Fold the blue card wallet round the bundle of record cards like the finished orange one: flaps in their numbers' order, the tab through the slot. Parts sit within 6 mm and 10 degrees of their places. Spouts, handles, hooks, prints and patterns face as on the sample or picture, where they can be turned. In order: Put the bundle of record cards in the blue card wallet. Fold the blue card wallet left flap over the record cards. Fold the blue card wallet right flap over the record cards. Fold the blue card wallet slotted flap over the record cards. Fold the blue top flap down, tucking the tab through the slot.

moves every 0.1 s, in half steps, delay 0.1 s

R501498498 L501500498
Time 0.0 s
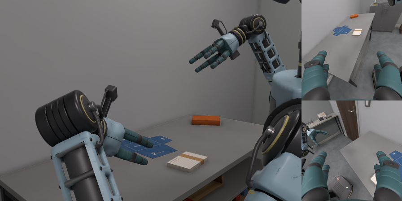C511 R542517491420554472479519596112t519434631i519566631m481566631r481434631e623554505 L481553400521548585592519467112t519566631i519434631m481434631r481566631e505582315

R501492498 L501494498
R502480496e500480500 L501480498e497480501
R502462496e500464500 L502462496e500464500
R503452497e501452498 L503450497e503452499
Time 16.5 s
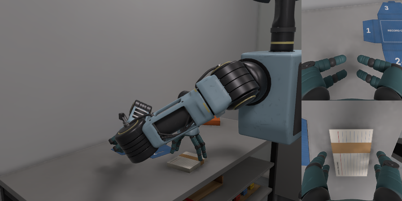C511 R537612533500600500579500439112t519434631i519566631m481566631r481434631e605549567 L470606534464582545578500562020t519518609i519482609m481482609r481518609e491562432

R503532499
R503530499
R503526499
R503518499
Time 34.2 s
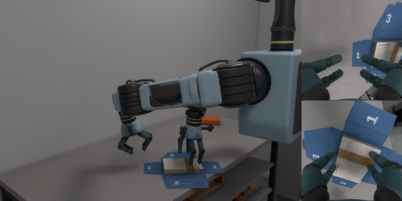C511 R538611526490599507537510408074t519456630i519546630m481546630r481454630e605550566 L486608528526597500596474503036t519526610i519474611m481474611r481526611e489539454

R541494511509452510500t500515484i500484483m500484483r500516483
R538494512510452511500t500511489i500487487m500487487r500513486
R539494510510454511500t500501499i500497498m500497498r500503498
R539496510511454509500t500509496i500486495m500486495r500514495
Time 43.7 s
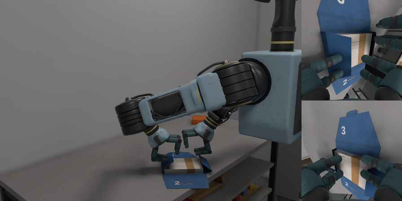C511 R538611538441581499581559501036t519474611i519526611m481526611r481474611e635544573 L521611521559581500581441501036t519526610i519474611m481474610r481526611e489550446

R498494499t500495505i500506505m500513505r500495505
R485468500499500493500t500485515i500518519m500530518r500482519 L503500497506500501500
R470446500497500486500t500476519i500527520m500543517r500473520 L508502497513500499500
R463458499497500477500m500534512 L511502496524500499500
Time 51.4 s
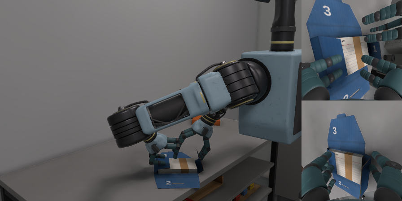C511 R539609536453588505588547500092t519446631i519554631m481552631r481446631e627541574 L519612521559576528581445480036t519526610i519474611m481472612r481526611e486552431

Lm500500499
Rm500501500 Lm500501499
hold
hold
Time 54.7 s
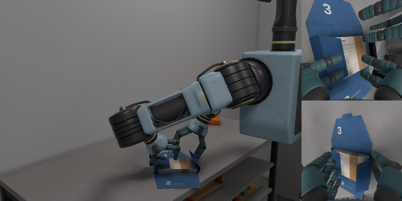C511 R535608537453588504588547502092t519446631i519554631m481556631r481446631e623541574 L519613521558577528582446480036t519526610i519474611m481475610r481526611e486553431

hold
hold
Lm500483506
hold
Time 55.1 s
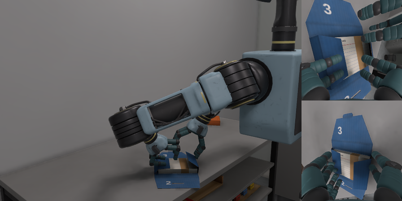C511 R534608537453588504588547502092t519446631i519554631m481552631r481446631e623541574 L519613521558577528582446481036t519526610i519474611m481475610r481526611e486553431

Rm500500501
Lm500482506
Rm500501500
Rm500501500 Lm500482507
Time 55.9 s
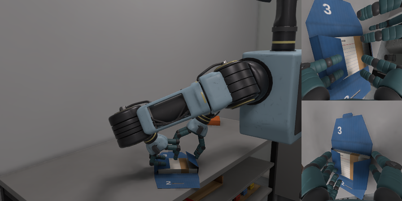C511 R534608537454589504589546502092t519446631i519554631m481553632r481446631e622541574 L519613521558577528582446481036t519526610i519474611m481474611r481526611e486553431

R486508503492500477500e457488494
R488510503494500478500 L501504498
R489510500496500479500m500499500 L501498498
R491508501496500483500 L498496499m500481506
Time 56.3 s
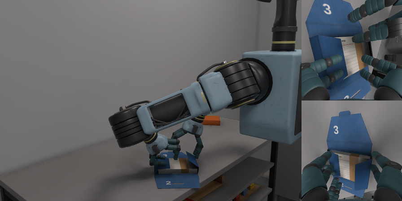C511 R533609537467594500594533500092t519446631i519554631m481555631r481446631e616540573 L519613521558577528582446481036t519526610i519474611m481474611r481526611e486552431

R492506499497500488500 L494496499
R491506501496500489500m500498500 L489496500m500484503
R491506501498500490500 L487498499m500486502
R492506499498500490500m500497500 L487500499m500488501
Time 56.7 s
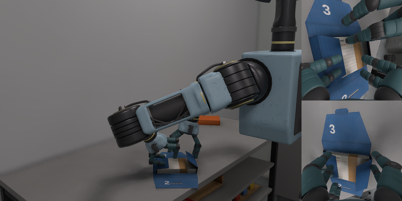C511 R531611537476597498597524500092t519446631i519554631m481555631r481446631e611539571 L518612521558576528581445481036t519526610i519474611m481469614r481526611e486552431

R492504499499500493500 L487500499m500489500
R492504499498500495500 L490500498m500490499
R494502499 L492500499m500492499
R496502498499500497500 Lm500493498
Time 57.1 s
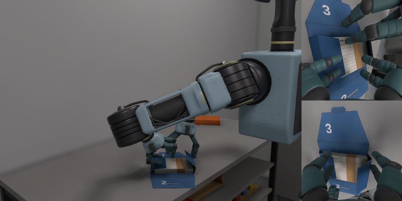C511 R529612537481598496598519499092t519446631i519554631m481554631r481446631e607540570 L516612521559576528581445480036t519526610i519474611m481469615r481526611e486552431

Lm500493498
Lm500494497
Lm500496497
Rm500498501 Lm500501497
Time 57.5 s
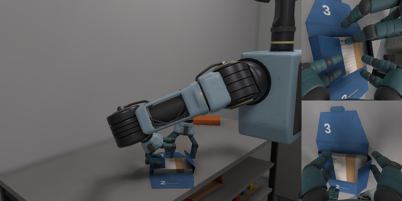C511 R529612537483598496599517499092t519446631i519554631m481554631r481446631e606540570 L515612521559576528581445480036t519526610i519474611m481470613r481526611e486552431

Lm500501498
Lm500501499
hold
Rm500497501
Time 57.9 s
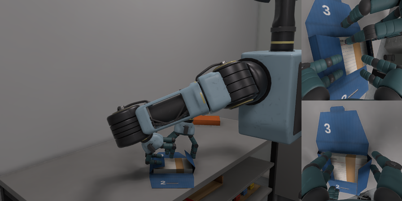C511 R529612537483598496599517499092t519446631i519554631m481555631r481446631e606540570 L515612521559576528581445480036t519526610i519474611m481474611r481526611e486552431

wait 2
L503506499
L501512498
L501516498
L501514498
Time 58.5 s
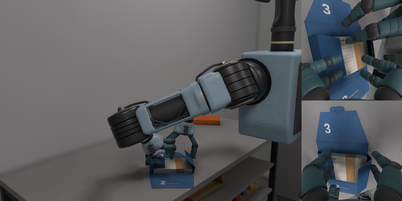C511 R529612537483598496599517499092t519446631i519554631m481554631r481446631e606540570 L515613521559576528581444480036t519526610i519474611m481474610r481526611e486552431

R497498501502502501500m500497500
R493496501
R491494501 Lm500496503
R489494500500502500500
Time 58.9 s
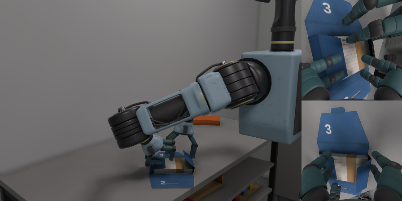C511 R528612538483598496599517499092t519446631i519554631m481554631r481446631e606540570 L515614521559576528581445480036t519526610i519474611m481477608r481526611e486553431

R490496498 Lm500495504
R492498499 Lm500494504
R494500499
R494500499m500499500 Lm500493505
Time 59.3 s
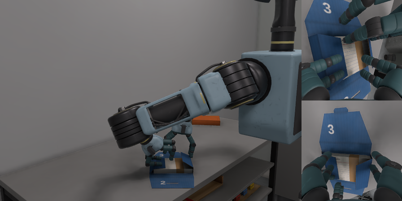C511 R526611538483599496599517498092t519446631i519554631m481553631r481446631e604540569 L515614521558576528581445480036t519526610i519474611m481476609r481526611e486553431

R496502498 Lm500492505
R498504499
R500506500m500498501 L503506499m500491505
R500506500
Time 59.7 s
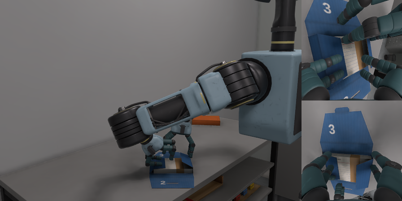C511 R526611538483599496599517498092t519446631i519554631m481555631r481446631e604540569 L515614521558576528581445480036t519526610i519474611m481476609r481526611e486553431

Lm500491505
Rm500497501 Lm500490505
hold
Lm500489505
Rm500496501 Lm500488506
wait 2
R501506498m500496502 Lm500487506
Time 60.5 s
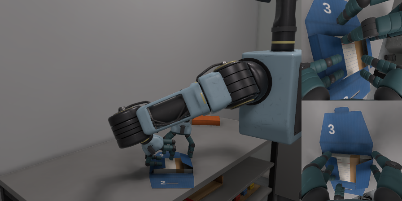C511 R526612538484599496599516498092t519446631i519554631m481555631r481446631e603540568 L515614521558576528581445480036t519526610i519474611m481476610r481526611e486553431

R501508498 L503504499
L503500499m500487506
L501496498m500487505
R498510499m500496501 L500496500m500487505
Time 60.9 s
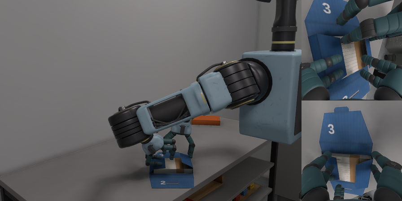C511 R526612538484599496599516498092t519446631i519554631m481554631r481446631e603540568 L515613520558577528581445481036t519526610i519474611m481474611r481526611e486552431

L500496500m500488504
R496508498 L498496499
R496508500 L496498500m500491502
R494508499 Lm500492501
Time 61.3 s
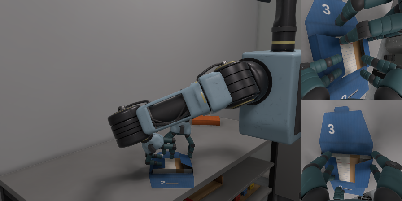C511 R526612537484599496599515498092t519446631i519554631m481554631r481446631e603540568 L515612520558576528581445481036t519526610i519474611m481470614r481526611e486552431

L496500500m500493500
R496506498 L496500500m500494500
R498506499m500498501 L496500500m500494500
Lm500495499
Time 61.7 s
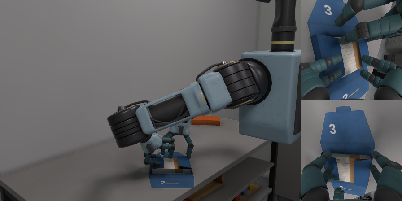C511 R524612538484599496599516498092t519446631i519554631m481552632r481446631e602540568 L514612521559576528581445481036t519526610i519474611m481471613r481526611e486552431

Rm500499501 Lm500495499
Rm500500501 Lm500496499
Rm500501500
Lm500496499
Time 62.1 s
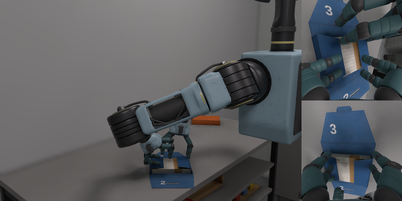C511 R524612538484599496599516498092t519446631i519554631m481552632r481446631e602540568 L514612521559576528581445480036t519526610i519474611m481472612r481526611e486552431

Lm500496499
Rm500501500 Lm500496499
R503504499501502503500 Lm500496499
Rm500502500
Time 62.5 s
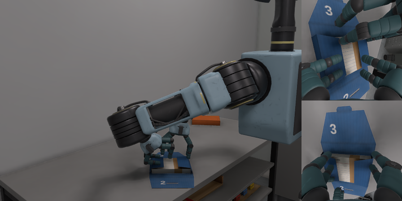C511 R524612538484599496599516498092t519446631i519554631m481553631r481446631e602540568 L514612521559576528581445480036t519526610i519474611m481473611r481526611e486552431

hold
hold
Rm500502500
L503502499
R502504501m500503500 L503508499
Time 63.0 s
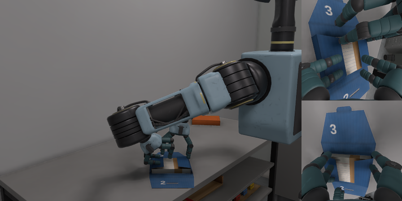C511 R524612538483599496599517497092t519446631i519554631m481553631r481446631e602540568 L514612521559576528581445480036t519526610i519474611m481474611r481526611e486552431

R500502500 L503512499
R500500500m500503499 L501512498
R498500499
R492500499498500499500 L501508498
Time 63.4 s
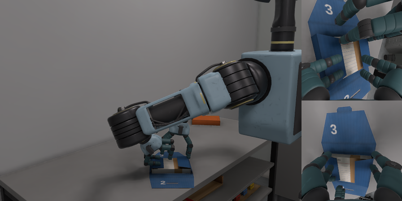C511 R524612538483599496599517497092t519446631i519554631m481554631r481446631e602540568 L514613521559576528581445480036t519526610i519474611m481475609r481526611e486553431

R485502500m500501500 L501506498m500492502
R480504500496498498500 Lm500492503
R478504499496498498500m500498501 Lm500491504
R476504501494500498500m500495501
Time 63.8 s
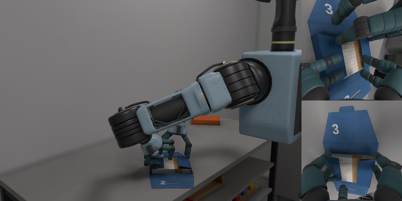C511 R522612538484599495599515498092t519446631i519554631m481560630r481446631e600541567 L514613521558576528581445480036t519526610i519474611m481476608r481526611e486553431

R476504501495500496500m500492502 Lm500490504
R476504501m500489503 Lm500490505
R483504499498500499500m500485504
Rm500481504 L503504499m500489505
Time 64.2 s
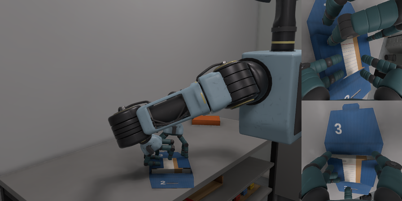C511 R518613538488599492599512498092t519446631i519554631m481566628r481446631e596541564 L513613521558577528581445480036t519526610i519474611m481475609r481526611e486553431

R496502498m500478505 Lm500489505
Rm500475505 Lm500489505
Rm500473505 L503504499m500489505
Rm500470505 Lm500488505
Rm500468504
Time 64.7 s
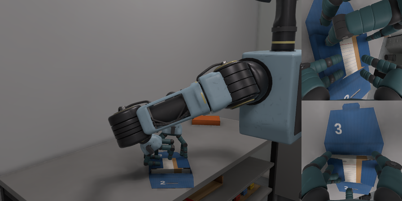C511 R518613538489599491599511499092t519446631i519554631m481566628r481446631e595542564 L513613521558577528581445481036t519526610i519474611m481474610r481526611e486552431

Rm500467504 Lm500489505
Rm500468503
Rm500471502
Rm500471502
Rm500471502
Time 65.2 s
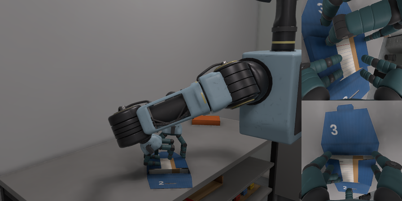C511 R518613538489599491599511499092t519446631i519554631m481557630r481446631e595542564 L513613521558577528582445480036t519526610i519474611m481473611r481526611e486552431

Rm500471502
Rm500471501
R496504498500500504500m500471501 L503508499
R499502497500496504500m500471501 L503512499
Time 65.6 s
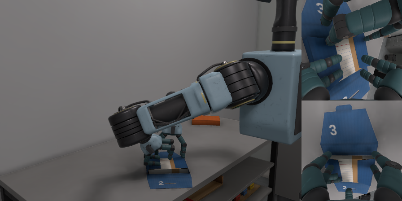C511 R518613538489599491599511499092t519446631i519554631m481555631r481446631e595542564 L513613521558577528582446480036t519526610i519474611m481473611r481526611e486552431

R499500497500496504500
R500498500 Lm500490504
R496498500
R489498500
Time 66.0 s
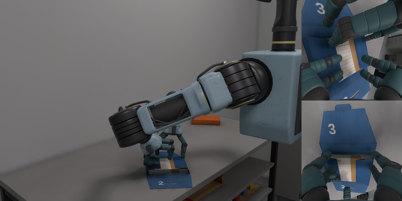C511 R519613538489599490599511501092t519446631i519554631m481551632r481446631e596541564 L513613521558577528582446480036t519526610i519474611m481474610r481526611e486552431

R484498497m500478500 L505510498
R480500496
R480500496m500481500
R480502496m500483501
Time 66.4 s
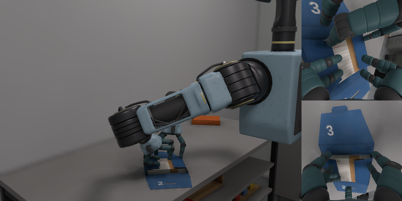C511 R517612538489599491599511502092t519446631i519554631m481548632r481446631e595541564 L513613521558577528582446481036t519526610i519474611m481474610r481526611e486552431

R480502496m500485501
R482502497m500487501
R484504497m500486501
Rm500485501
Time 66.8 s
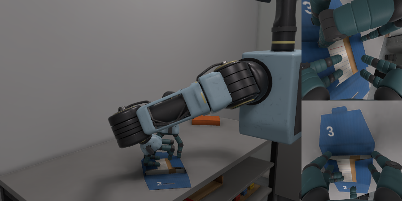C511 R515612538489599491599511502092t519446631i519554631m481551632r481446631e593542562 L513614521558577528582446481036t519526610i519474611m481473611r481526611e486553431

Rm500484501
R496506498 L503504499
R501506498
hold
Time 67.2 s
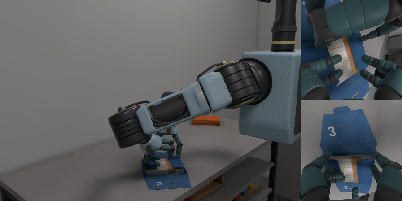C511 R514613538489599490599511502092t519446631i519554631m481554631r481446631e592542561 L513613521558577528582446481036t519526610i519474611m481473611r481526611e486553431

Rm500483501
Rm500484501 Lm500491503
hold
Rm500485501
Rm500486501 Lm500492503
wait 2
R499506497501500503500m500487501 Lm500492502
R501506498502498501500 L500506500
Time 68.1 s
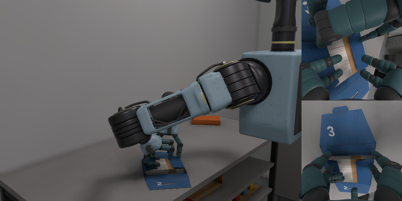C511 R514613538489599490599511502092t519446631i519554631m481552631r481446631e592542562 L513613520558577528581445480036t519526610i519474611m481473611r481526611e486553431

R499508497501496494500 Lm500493502
R497510497500492489500m500488502
R496512494499490487500m500490502
R496512494499490487500
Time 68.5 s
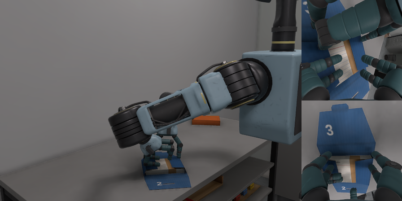C511 R514614537495599490600505506092t519446631i519554631m481550631r481446631e590542560 L513613521558577528581445481036t519526610i519474611m481473611r481526611e486553431

R497510497499494491500m500492501
R499508497 L501502498
Rm500493501 L497492501501494498500
R501506498m500494501 L487480501501486498500
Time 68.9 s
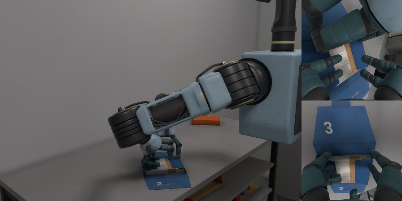C511 R514614537502599489600499510092t519446631i519554631m481550632r481446631e586542557 L513613520558577528581445481036t519526610i519474611m481473611r481526611e486553431

Rm500495501 L461478500501486498500
Rm500496501 L437484495m500500499
Rm500497501 L421496492m500502497
Rm500498501 L419506491m500503497
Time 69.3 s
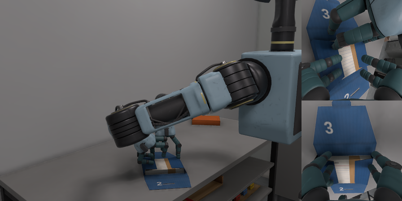C511 R514615537501599489600500509092t519446631i519554631m481550632r481446631e586542557 L505610520557576532582445486036t519526610i519474611m481471613r481526611e485551429

Rm500499501 L443524495
Rm500499501 L473538497
Rm500500501 L503534499
Rm500501500 L515520500
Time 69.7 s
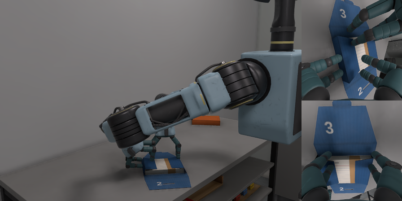C511 R514615537502599489600499509092t519446631i519554631m481550632r481446631e586542557 L496615520557576532582444486036t519526610i519474611m481474611r481526611e486552431

R507504499 L517508501
R509504499m500502500 L514504502
R515504500m500502500 L517502501
R521504502 L523500503m500499501
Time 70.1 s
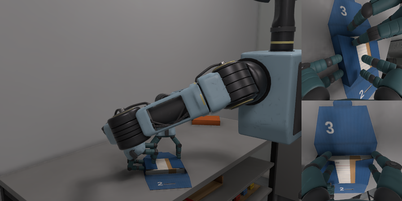C511 R514615537501599489600500510092t519446631i519554631m481552632r481446631e587542557 L498617520557576532582445486036t519526610i519474611m481474610r481526611e486553431

R527504503500502500500m500502499 L527500503500502500500
R532504503 L531500504
R536504502500504500500m500502499 L533500503500504500500m500499501
R538504503 L535500504
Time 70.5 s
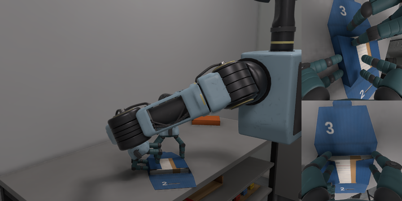C511 R518615537501599489600500509092t519446631i519554631m481553631r481446631e590542560 L502617520557576531582445485036t519526610i519474611m481474610r481526611e487554431

R540504504502504501500m500502500 L537498505500504500500
R540504504502504501500m500502500 L537498505m500499501
R538504503500504500500m500502500 L534498506
R536504502500504500500r500500501 L531500504500502500500
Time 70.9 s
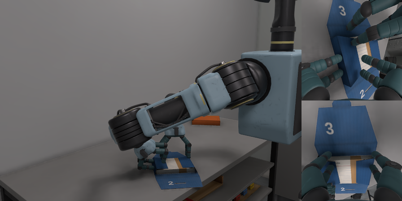C511 R524615538501599489600500506092t519446631i519554631m481553631r481446631e595542564 L508617521557576530582445484036t519526610i519474611m481473611r481526611e487554431

R530504502m500503500 L526500505
R525504502 L523500503500502500500e499494508
R519504502 L516500503e499496506
R513504501500502500500
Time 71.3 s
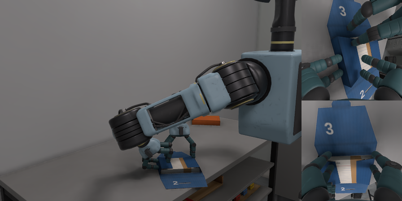C511 R529615538500599489600500505092t519446631i519554631m481554631r481446632e599542566 L512617522557576529582445483036t519526610i519474611m481473611r481526611e487554432

R509506499 L506500501501502498500
hold
Rr500500499
L504500500
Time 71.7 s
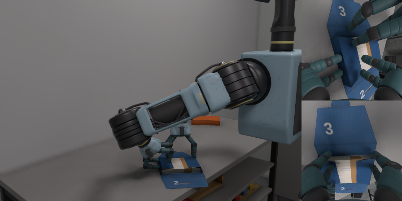C511 R530615538501599488600500505092t519446631i519554631m481554631r481446632e600542567 L513617522558576529581445482036t519526610i519474611m481473611r481526611e487554432

hold
R504504500 Lm500501500
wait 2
Rt500491500i500509500m500512500r500490500 L500500500
R502504501m500514499r500488500 L498500499
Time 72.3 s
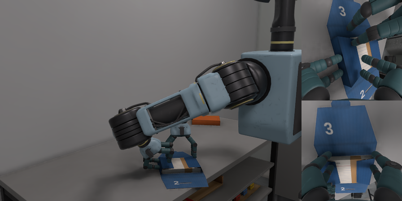C511 R530615538501599488600500504092t519446631i519554631m481554631r481446631e600542567 L513617522558576529581445482036t519526610i519474611m481473611r481526611e487554432

R502506501m500514499r500488500
Rm500509498r500492499
R503506499
Rm500498501
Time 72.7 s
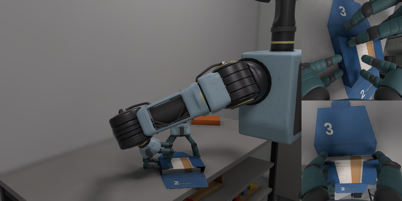C511 R530615538501599488600500504110t519437631i519563631m481571629r481434631e600542566 L512617522558576529581445482036t519526610i519474611m481474611r481526611e487554432

Rm500495502r500499499
Rm500493503r500501500 Lm500500499
Rm500491503
Rm500490503r500502500
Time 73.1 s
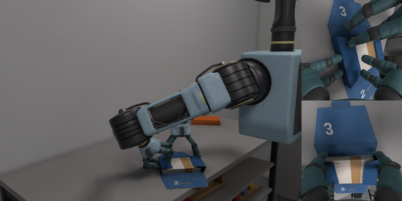C511 R530615538500599488600500505110t519437631i519563631m481572629r481433630e600542567 L512617522558576529581445482036t519526610i519474611m481474611r481526611e487554432

Rm500489504r500503501
Rm500489503r500504501
Rm500489503 Lm500499500
Rm500488503r500504501
